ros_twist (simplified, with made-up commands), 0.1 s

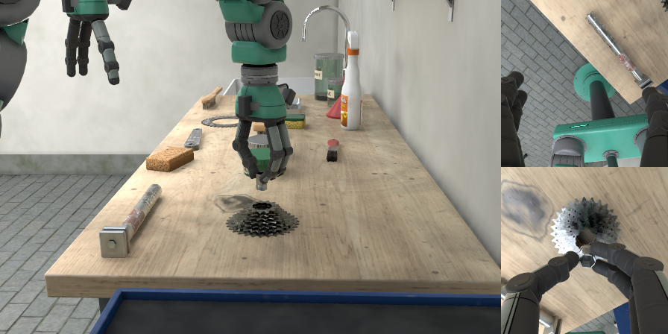R 642 -229 93, 0 0 -100, -4 -100 0, 12, tips 0 -15 145, 12 14 146, -12 16 147. L 531 49 253, 0 0 -100, -22 -98 0, 126, tips 0 75 145, 12 -74 147, -12 -74 147. Camera -90 -794 379, 75 60 -29, 62 -78 -2

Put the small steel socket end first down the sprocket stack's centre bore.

right_twist: {linear: {x: 0.000, y: 0.000, z: 0.000}, angular: {x: 0.00, y: 0.00, z: 0.00}}
right_gripper: {position: 0.000}
right_thumb: {thumb_x: 0.000, thumb_y: 0.000, thumb_z: 0.000}
right_index: {index_x: 0.000, index_y: 0.000, index_z: 0.000}
right_middle: {middle_x: 0.000, middle_y: 0.000, middle_z: 0.000}
left_twist: {linear: {x: 0.000, y: 0.000, z: 0.000}, angular: {x: 0.00, y: 0.00, z: 0.00}}
left_gripper: {position: 0.126}
left_thumb: {thumb_x: 0.000, thumb_y: 0.000, thumb_z: 0.000}
left_index: {index_x: 0.000, index_y: 0.000, index_z: 0.000}
left_middle: {middle_x: 0.000, middle_y: 0.000, middle_z: 0.000}
